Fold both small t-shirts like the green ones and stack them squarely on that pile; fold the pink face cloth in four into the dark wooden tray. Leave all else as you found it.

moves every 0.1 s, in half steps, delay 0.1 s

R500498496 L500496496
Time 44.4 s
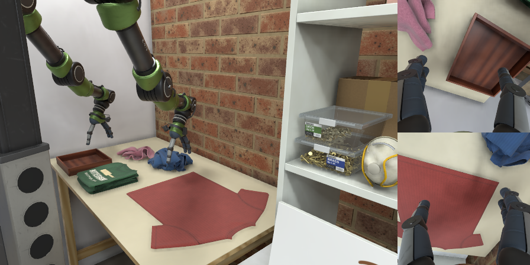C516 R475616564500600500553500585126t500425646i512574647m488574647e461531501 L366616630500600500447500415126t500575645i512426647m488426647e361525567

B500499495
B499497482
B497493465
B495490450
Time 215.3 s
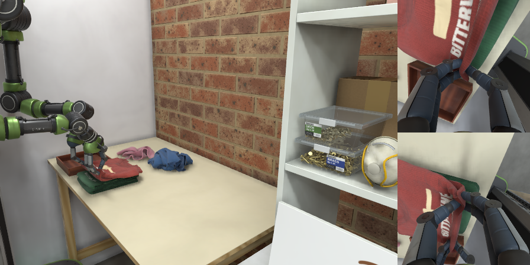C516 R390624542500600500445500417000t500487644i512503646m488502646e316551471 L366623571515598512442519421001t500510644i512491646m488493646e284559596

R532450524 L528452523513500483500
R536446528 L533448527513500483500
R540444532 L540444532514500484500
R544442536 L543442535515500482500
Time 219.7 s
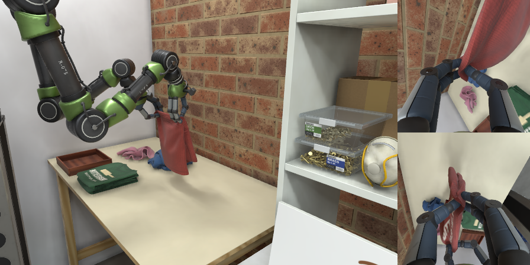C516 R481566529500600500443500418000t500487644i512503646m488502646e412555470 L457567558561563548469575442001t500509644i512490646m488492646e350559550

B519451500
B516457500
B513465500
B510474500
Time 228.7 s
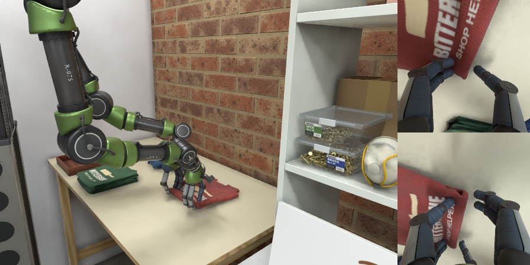C516 R494640501500600500445500417036t500473646i512526646m488526646e420559435 L470640531501600501441501420037t500527646i512474646m488474646e400552534

hold
hold
hold
R498476495 L494474500505500493500
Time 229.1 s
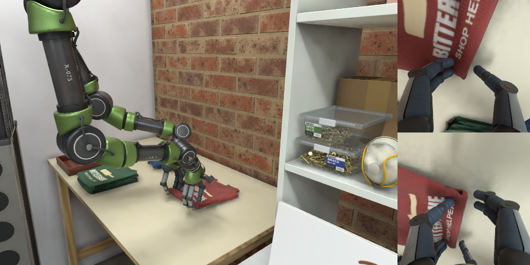C516 R494640501500600500445500417036t500473646i512526646m488526646e420559435 L470640531501600501441501420037t500527646i512474646m488474646e400552534

R497450490502500501500 L487448501511502487500
R500422483 L478422507516502478500
R502408477 L468408512520502475500
R509402469 L459402523522506474500
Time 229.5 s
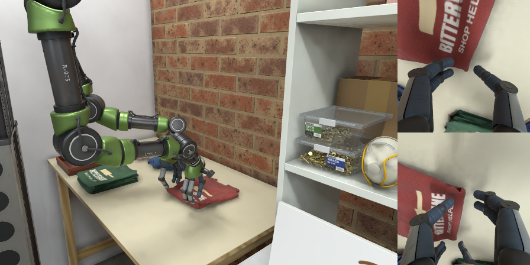C516 R494632500500600501445500417036t500473646i512526646m488526646e418559433 L469632531509599506440511420037t500527646i512474646m488474646e392555532

R516404463 L453404536524510475500
R520416463 L452416544523512479500
R522432463 L456432545519512484500
R516458474 L469456533512508490500
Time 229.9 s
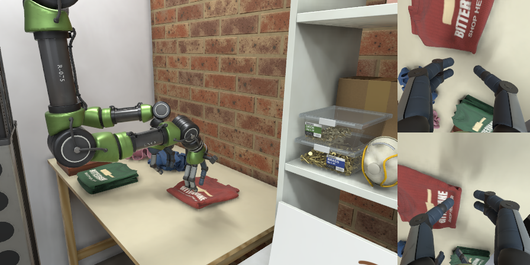C516 R496617494500600501445501417036t500473646i512526646m488526646e415559431 L462618537523596518439528426036t500527646i512474646m488474646e376559530

R507478486 L481476516508504495500
hold
hold
hold
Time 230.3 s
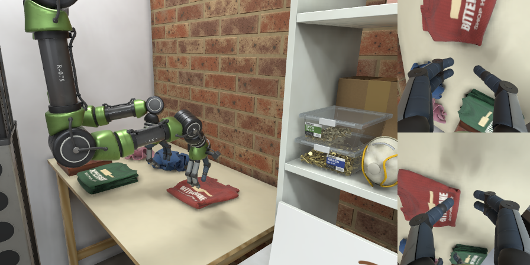C516 R498614492500600501445500417036t500473646i512526646m488526646e415559431 L459613540527594521438534429036t500527646i512474646m488474646e369559530

L498500499
R512496496493488491500t500505500i500495500m500495500 L511496500500508496500t500495500i500505500m500504500
R536490490481468476500 L532490501500522487500
R559484485471450462500t500502500i500499500m500499500 L551484500501536479500m500504500
R574478485465438455500t500508498i500494499m500495499 L560480499503542475500t500496499
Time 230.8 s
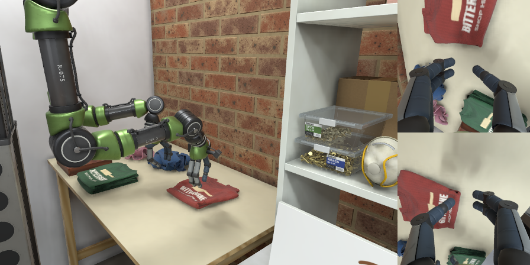C516 R500613491504600497450500414030t500476646i512523646m488523646e416559431 L461613540530593520436535432031t500524646i512477646m488476646e370559530

R579472489462434452500t500501500i500499500m500499500 L563478498503546475500t500491497i500506498m500507498
R579466495460432451500t500507498i500494499m500494499 L562476495505546476500t500499500i500501500m500501500
R578460501460432451500t500498501i500501501m500500501 L557474495505548476500t500502501
R578454509460432453500 L555472495506548477500i500498501
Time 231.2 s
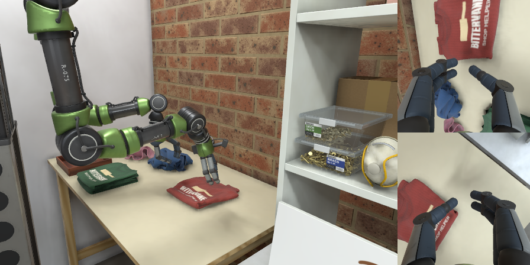C516 R513609488533593484482489402023t500480645i512520646m488520646e419559433 L472610540546588512427545449019t500517644i512481645m488481645e373559530

R575450517460432453500 L553472494506548477500
R572446524459432455500i500501500m500501500 L550472493508548477500
R567444531459432455500t500499500 L546472491510548478500
R561442537459432455500 L544470491510550478500
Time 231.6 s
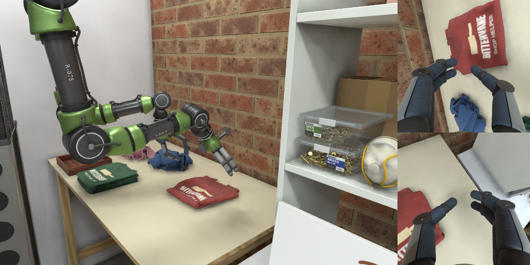C516 R527601491562576483514468406025t500479646i512521647m488521647e423559436 L481605539559581500423556472025t500522646i512480646m488479646e377558531

R556442544458432457500 L540472489511550481500
R550442548458432457500 L538472490511550481500
R542442554456430458500 L536472490513550481500
R535442560456430458500 L533472491514550484500
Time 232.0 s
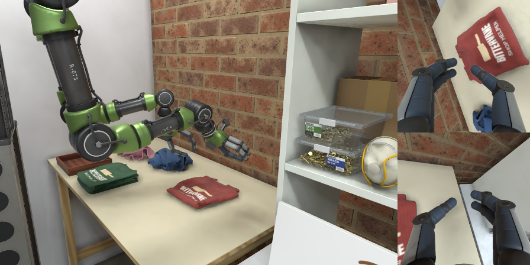C516 R537592498583556496535442427026t500478645i512521647m488521647e426558438 L488601537566574487425566497025t500522646i512480646m488479646e380558531

R528446564456430458500 L529474491516550485500
R523450566455430460500 L526474493516550485500
R516452568455430460500 L524474494516550485500
R507456569454430462500 L519476494517550487500
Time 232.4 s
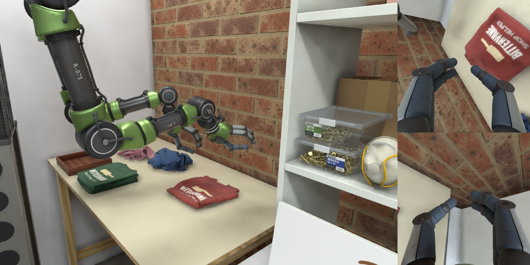C516 R543583508591537519541418460026t500478645i512521647m488521647e430557441 L494596535567570474434572523025t500522646i512480646m488479646e384557532

R500460570454432462500 L517478495519550488500
R494466568454432464500 L516478497519550488500
R488472566452430463500 L513480500521550489500
R483476564452430463500 L510482502521548489500
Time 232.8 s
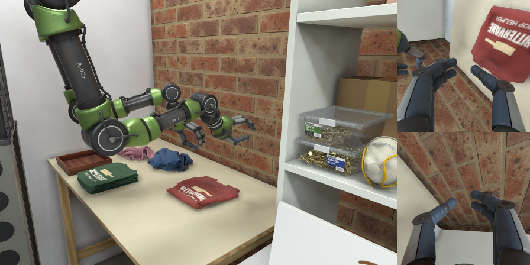C516 R544576520585526546530405498026t500478645i512521647m488521647e433556444 L497593534563568462450572547025t500522646i512480646m488479646e387557533

R478482560451430465500 L509484503522548491500
R473488556451430465500 L507484505524550492500
R471492549450430467500 L505484508525550494500
R467498543450432469500 L504486512525550494500
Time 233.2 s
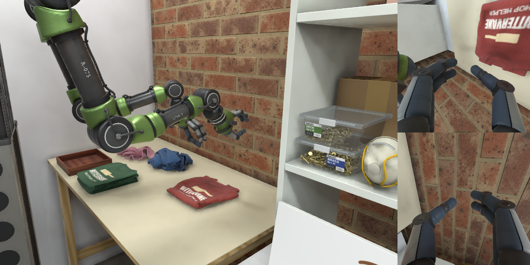C516 R541573531567526569504405532026t500478645i512521647m488521647e436555447 L499590535555570454470568567025t500522646i512480646m488479646e390556534

R467502537450432469500 L503486514527548495500
R466506530448432468500 L500488517527548495500
R465510521447430470500 L499488519529548496500
R465512515447430470500 L500488523529548498500
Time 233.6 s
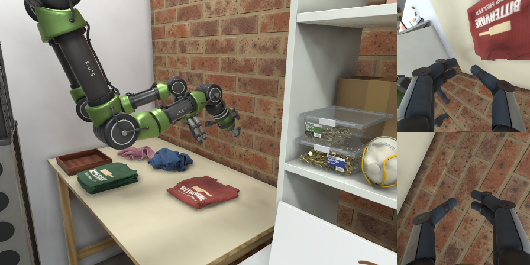C516 R536573538546536581476417551026t500478645i512521647m488521647e439554450 L500589537545575451490558581025t500522646i512480646m488479646e393555534

R468514507446432472500 L499488527530548498500
R470516500446432472500 L498488529532548501500
R473516492444432473500 L498488533533548502500
R476516485444432473500 L500486536533546502500
